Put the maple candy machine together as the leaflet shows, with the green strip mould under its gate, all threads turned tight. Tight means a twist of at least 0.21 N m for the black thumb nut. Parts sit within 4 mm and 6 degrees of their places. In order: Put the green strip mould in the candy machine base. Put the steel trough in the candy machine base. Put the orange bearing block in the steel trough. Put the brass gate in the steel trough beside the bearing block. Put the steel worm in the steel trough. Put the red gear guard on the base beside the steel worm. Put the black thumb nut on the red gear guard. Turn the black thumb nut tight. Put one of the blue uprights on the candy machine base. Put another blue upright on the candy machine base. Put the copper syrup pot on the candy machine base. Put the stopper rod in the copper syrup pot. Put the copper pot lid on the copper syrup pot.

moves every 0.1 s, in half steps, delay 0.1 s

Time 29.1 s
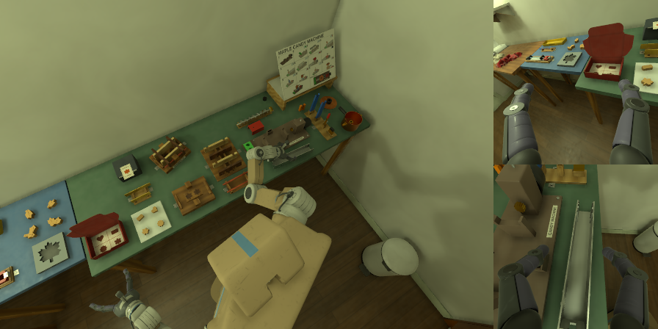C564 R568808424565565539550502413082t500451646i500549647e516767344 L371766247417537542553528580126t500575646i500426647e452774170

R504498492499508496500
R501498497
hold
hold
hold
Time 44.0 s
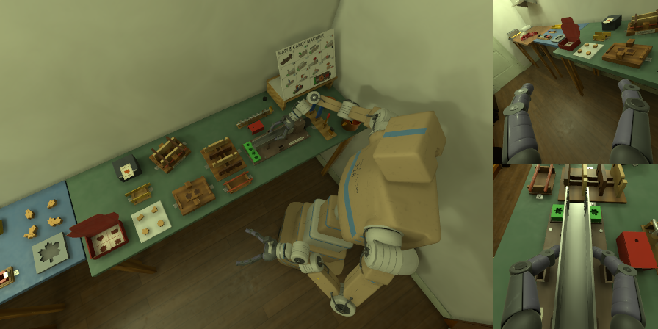C564 R546806451434564462451500587040t500472646i500528647e642759459 L502766286408537515526528592126t500575646i500426647e601774237

Rt500483500i500517500
Rt500483500
Rt500488500i500511500
Rt500497500
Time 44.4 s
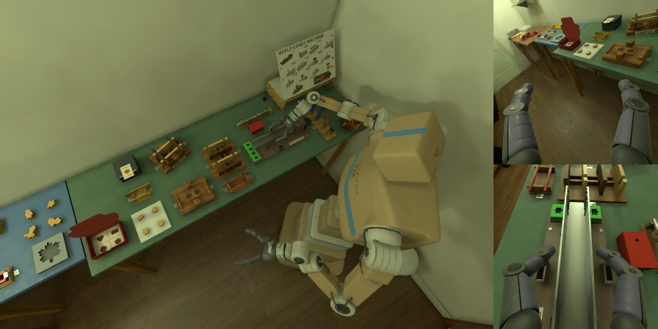C564 R546806451434564462451501587068t500457646i500542647e642759459 L501766286408537515526528592126t500575646i500426647e601774237

hold
R504494499
R509484501
R514470503
R522452507
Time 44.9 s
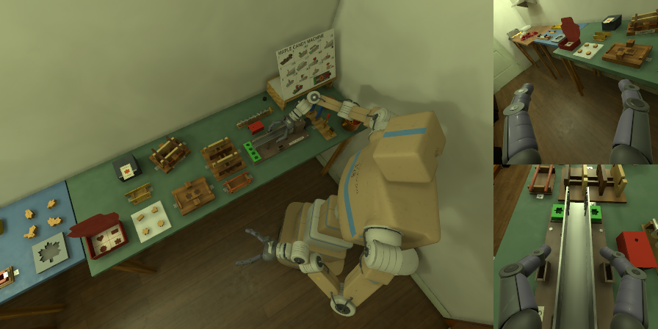C564 R546805451434564462451501587075t500454646i500545647e643759459 L501766286408537515526528592126t500575646i500426647e601774237

R526442512501502502500
R525444516503512503500
R522454519507524506500
R519468523510538509500
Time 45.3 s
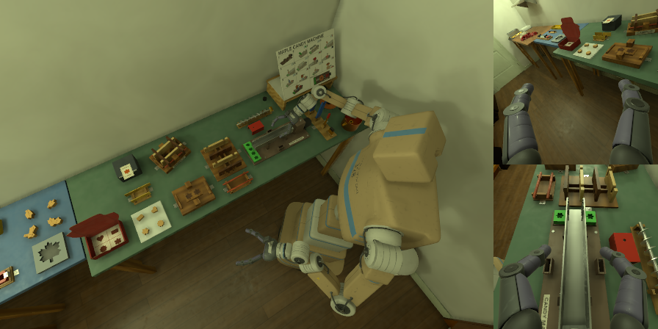C564 R550796453432564463452500588075t500454646i500545647e648756462 L502766286408537515526528592126t500575646i500426647e601774237

R518482530515546511500
R518492536519554510500
R517498545517556506500
R520502552516560503500
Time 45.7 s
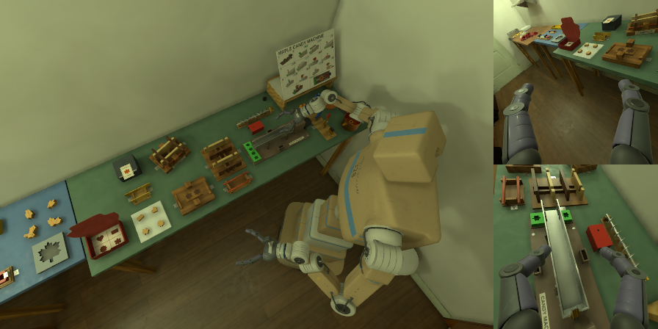C564 R554791461421561495484487598075t500454646i500546647e661762456 L502766286408537515526528592126t500575646i500426647e601774237

R522508560515562499500
R529512566511564494500
R534514568504562492500
R537514565496556489500
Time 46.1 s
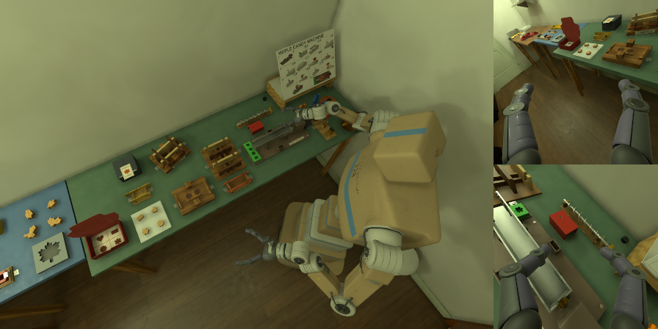C564 R558792473426560530522479595075t500454646i500546647e664770446 L502766286408537515526528592126t500575646i500426647e601774237

R539512564491552486500
R540506568485548484500
R546506572478546481500
R559508576466546478500
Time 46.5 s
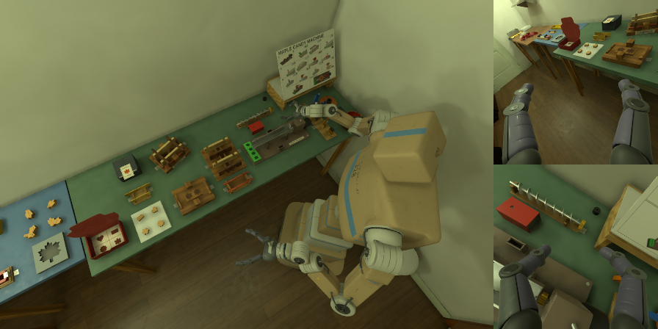C564 R566796488448567553555479581075t500454646i500546647e657774441 L502766286408537515526528592126t500575646i500426647e601774237

R566510578457544478500
R570512574451538478500
R573510569449534478500
R576508561452530482500
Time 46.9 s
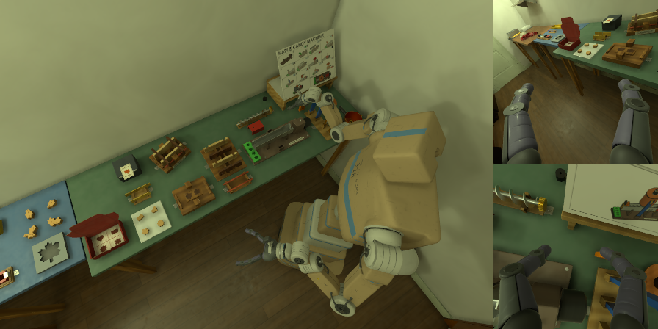C564 R582799506478588541578490562075t500454646i500546647e632773436 L501766286408537515526528592126t500575646i500426647e601774237

R573508554456528486500
R558506536469520490500
R542502521479514495500
R522500509490508497500
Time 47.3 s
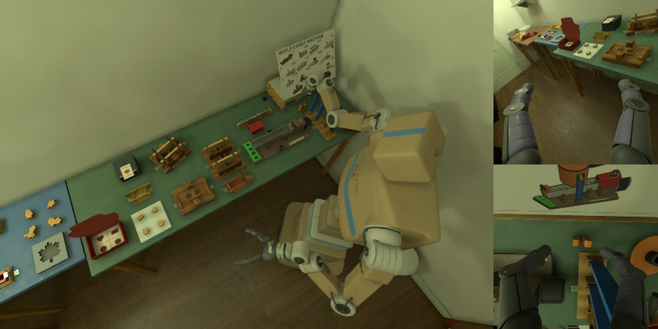C564 R596802516492598517587499548075t500454646i500546647e628762451 L502766286408537515526528592126t500575646i500426647e601774237

hold
hold
hold
R499514498t500505500i500495500
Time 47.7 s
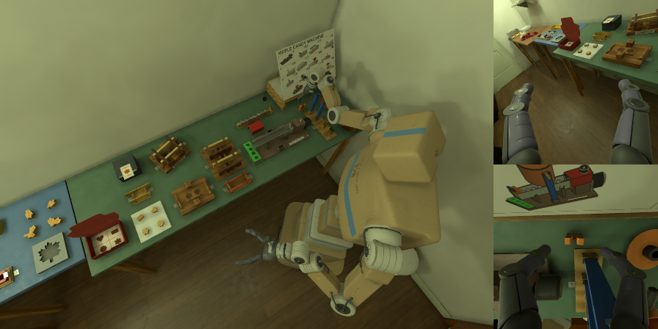C564 R599803518495599510590500544075t500454646i500546647e629760453 L502766286408537515526528592126t500575646i500426647e601774237

R500532500
R498544501500500500500t500505500
R498546501t500505500i500495500
R499540498t500505500i500495500
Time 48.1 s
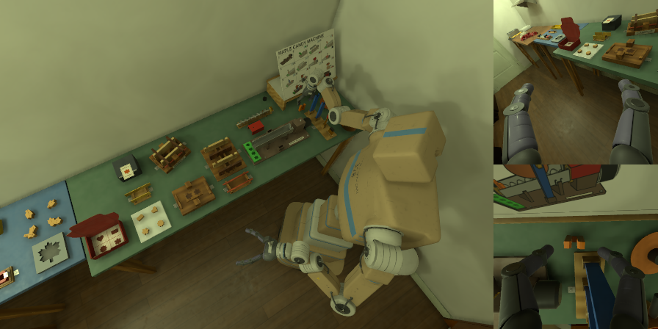C564 R599809518495599510590500544066t500458646i500541647e631761453 L502766286408537515526528592126t500575646i500426647e601774237

R499528498t500505500i500495500
R501514497t500505500i500495500
Rt500505500i500495500
Rt500505500i500495500
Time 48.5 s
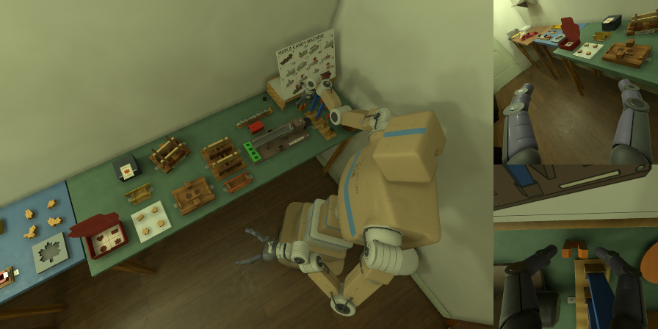C564 R599816518495599510590500544057t500464646i500537647e633761454 L502766286408537515526528592126t500575646i500426647e601774237

Rt500505500i500495500
Rt500505500i500495500
Rt500505500i500494500
Rt500505500i500494500
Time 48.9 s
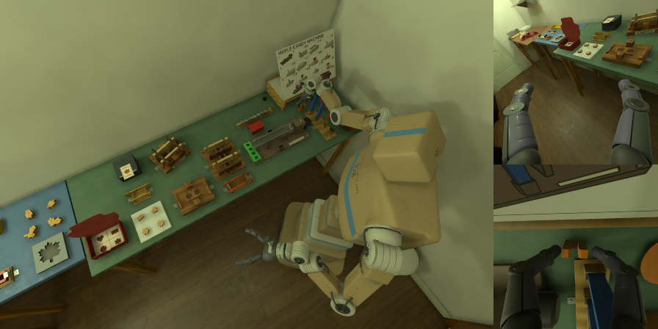C564 R599816518495599510590500544045t500470646i500531647e633762454 L502766286408537515526528592126t500575646i500426647e601774237

Rt500505500i500494500
Rt500502500i500499500
Rt500512496i500482494
Rt500524490i500464484
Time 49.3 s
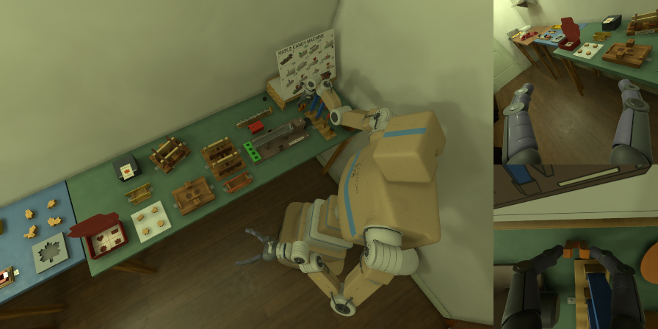C564 R599816518495599510590500544036t500474646i500527647e633762454 L502766286408537515526528592126t500575646i500426647e601774237

Rt500532484i500453473
Ri500455474
R501494497t500531485i500454474
R501488497
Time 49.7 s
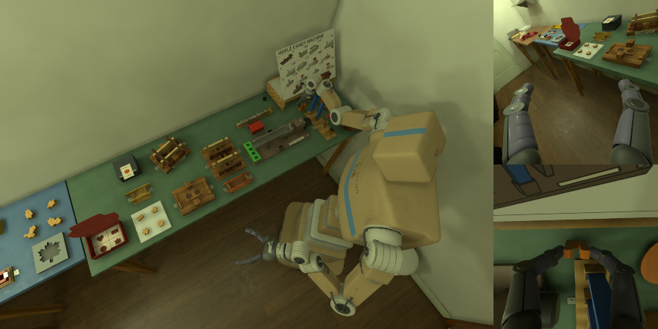C564 R599816518495599510590500544032t500477645i500525646e633762454 L502766286408537515526528592126t500575646i500426647e601774237

R501480497
R501474497
R501472497
R501470497
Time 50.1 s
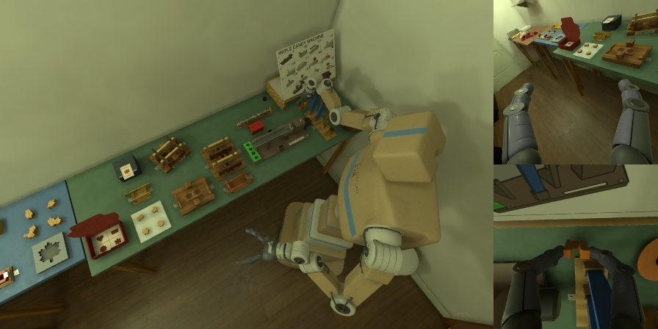C564 R599813518495599510590500544032t500477645i500525646e632761453 L502766286408537515526528592126t500575646i500426647e601774237

R503472497
R503480497
hold
hold
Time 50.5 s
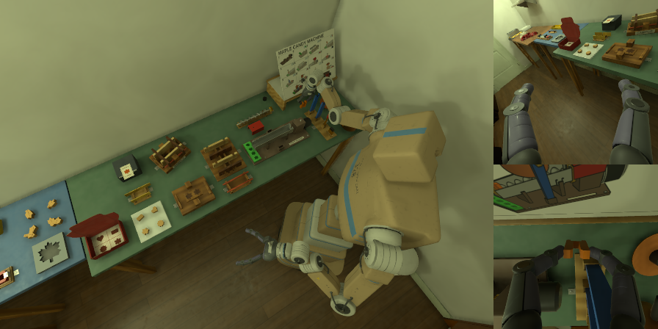C564 R599809518495599510590500544032t500477645i500525646e631761453 L502766286408537515526528592126t500575646i500426647e601774237

R482494487499492498500
R461490476497484499500
R436488460497472497500
R416486448494464496500
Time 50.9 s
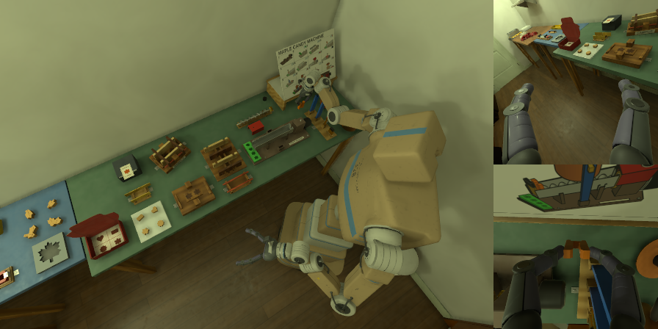C564 R595808516495599509587500549032t500477645i500525646e628760453 L502766286408537515526528592126t500575646i500426647e601774237

R401484437492458496500
R394480429492454496500e439460497
R392474423492452496500e437454496
R395468420490452497500
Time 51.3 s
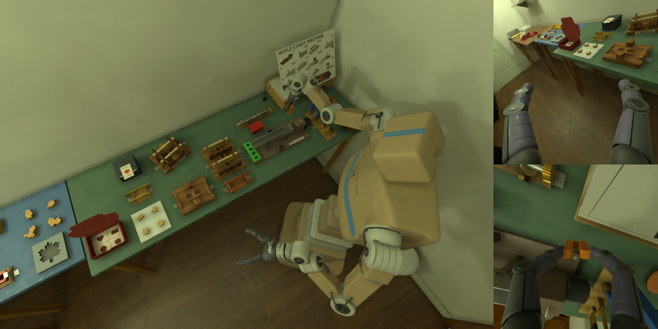C564 R572805502497600503566500575032t500477645i500525646e618755451 L501766286408537515526528592126t500575646i500426647e601774237

R403466417491452499500
R408460413493452498500
R412456409494454500500
R417452405494454500500
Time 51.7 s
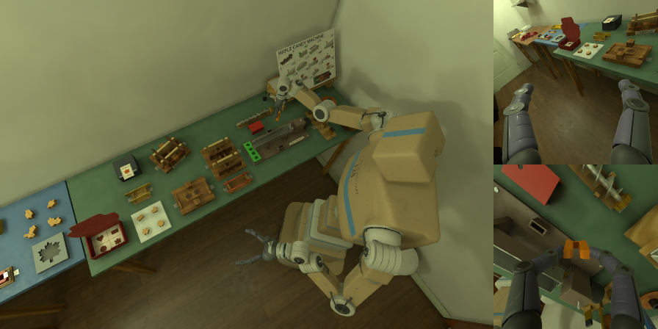C564 R551798485500600496536503593032t500477645i500525646e605745448 L501766286408537515526528592126t500575646i500426647e601774237

R424448400496454501500
R430446398496454501500
R437446395497454503500e456448461
R443446393498452505500e460452457
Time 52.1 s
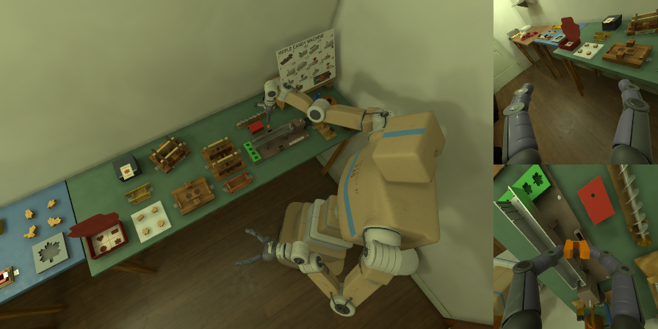C564 R536789467501600494507506600032t500477645i500525646e594736441 L501766286408537515526528592126t500575646i500426647e601774237

R451454392501448508500e469470452
R459464396502444512500
R476488419502450516500
R489510442503456518500
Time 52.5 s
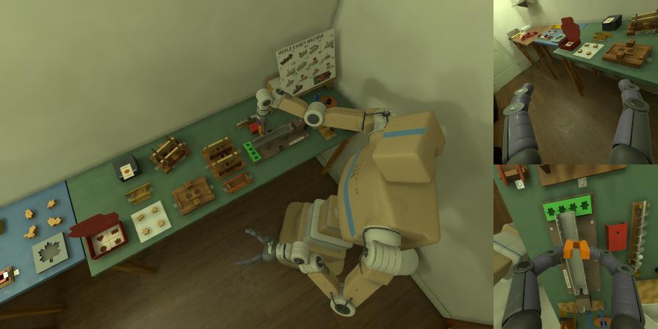C564 R523780442497600495465503594032t500477645i500525646e587730431 L501766286408537515526528593126t500575646i500426647e601774237

R501532470502474512500
R505540490500490504500
R506532500
R505516502
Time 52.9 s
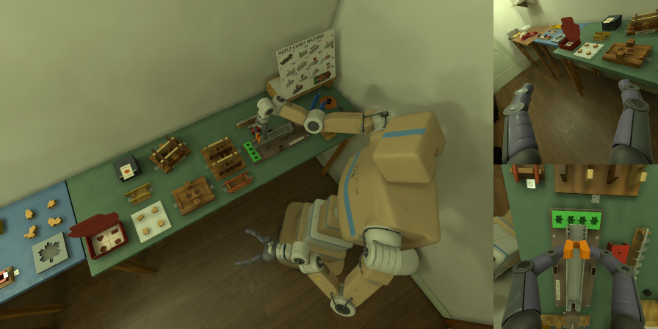C564 R522786437491599496450499587032t500477645i500525646e588737426 L501766286408537515526528593126t500575646i500426647e601774237

R504506500
hold
hold
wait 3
R507496502
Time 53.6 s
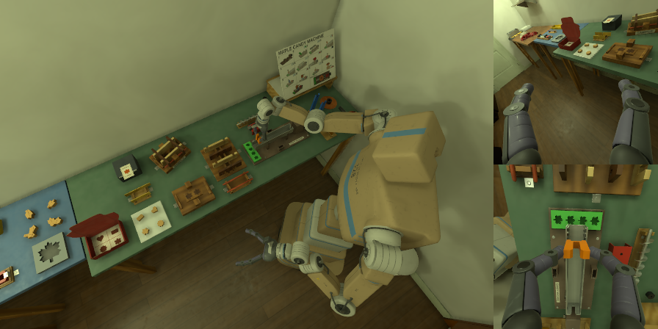C564 R522788437491599495450500587032t500477645i500525646e588738426 L501766286408537515526528592126t500575646i500426647e601774237

hold
hold
hold
R504502499501498502500
R504506499501496502500
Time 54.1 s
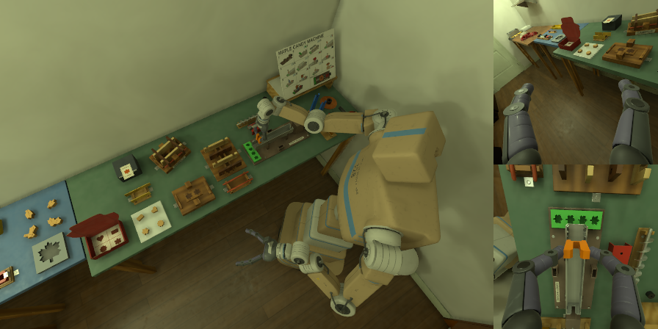C564 R522788437491599495451500587032t500477645i500525646e588738426 L501766286408537515526528592126t500575646i500426647e601774237

R504506499
R504504500
R504504500
R506506498
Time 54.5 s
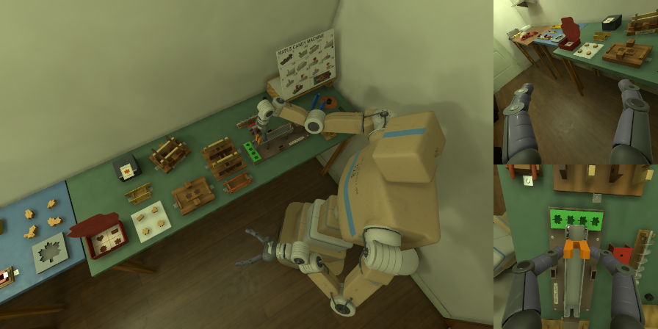C564 R522790437490599495449499586032t500477645i500525646e589739427 L501766286408537515526528592126t500575646i500426647e601774237

R506506498
R504504499
R504502500
hold
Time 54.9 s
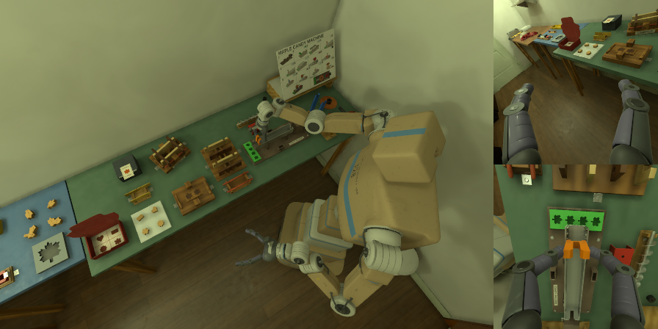C564 R522792437490599495449499586032t500477645i500525646e589739427 L501766286408537515526528592126t500575646i500426647e601774237

hold
hold
R504508499
R504522499
R504530500
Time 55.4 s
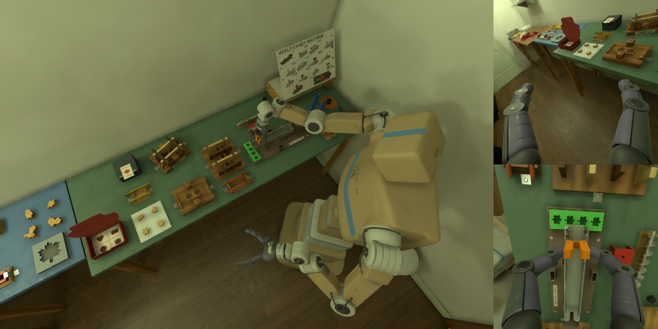C564 R522793437490599495449499586032t500477645i500525646e589740427 L501766286408537515526528592126t500575646i500426647e601774237

R504526500
R504520500
R506516500
hold
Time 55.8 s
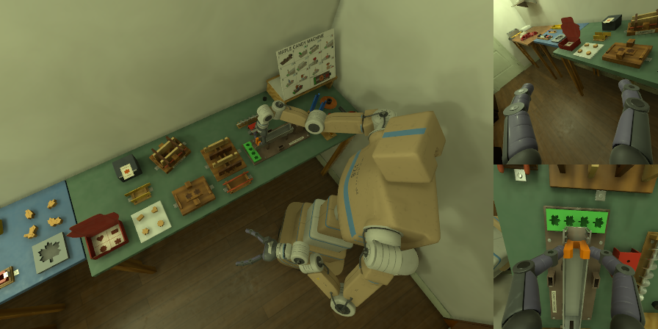C564 R522799437490599495449499586032t500477645i500525646e590741428 L501766286408537515526528592126t500575646i500426647e601774237

R504500499
hold
hold
Rt500523491i500463483
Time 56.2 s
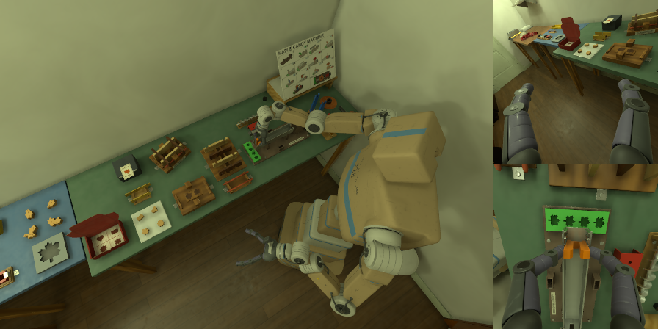C564 R522800437490599495449499586032t500477645i500525646e591742428 L501766286408537515526528592126t500575646i500426647e601774237

Rt500508497i500486496
Rt500499500i500501500
Rt500497500i500503500
Rt500496500i500505500
Rt500491500i500507500
Rt500492501
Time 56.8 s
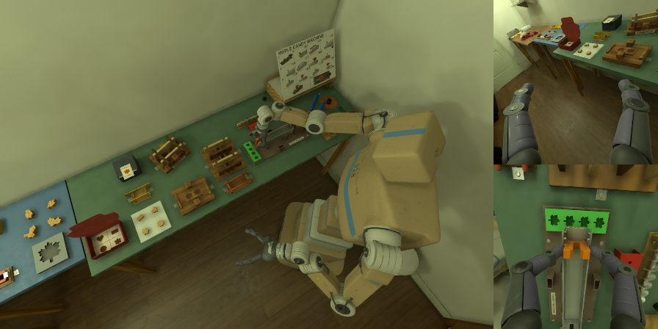C564 R522801437490599495449499586037t500474645i500528646e591742428 L501766286408537515526528592126t500575646i500426647e601774237

Rt500495501i500503500
R504492500
R506480500
R509466501
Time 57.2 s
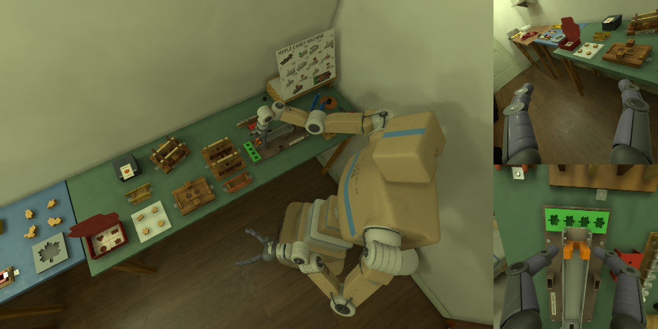C564 R522801437490599495449499586051t500466646i500533646e591742428 L501766286408537515526528592126t500575646i500426647e601774237

R511448500
R508434504501500502500e488478496
R501438508502506510500
R493452515501512521500
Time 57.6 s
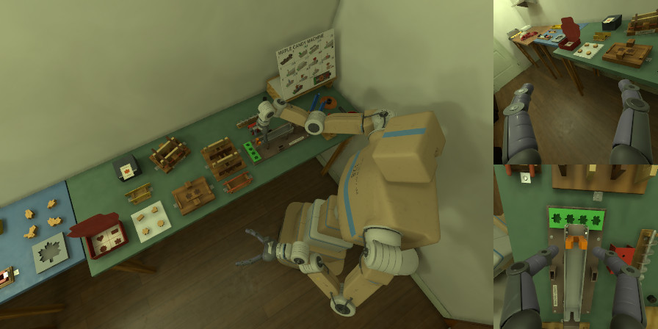C564 R523791438489599496449498586051t500466646i500533646e589740426 L501766286408537515526528592126t500575646i500426647e601774237

R495470521503520531500
R502480527505526543500
R519486527508530550500
R533484524507530553500e564596455
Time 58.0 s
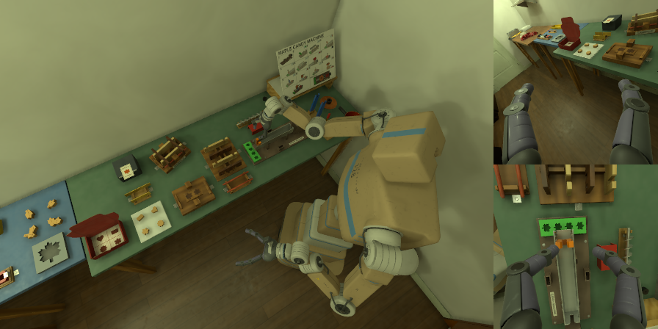C564 R521784442467595501463486592051t500466646i500533646e592749421 L501766286408537515526528592126t500575646i500426647e601774237

R548478520508530555500e581598455
R558468519508528555500e594590467
R570460516507526557500e609584483
R572454516506524555500e640576531
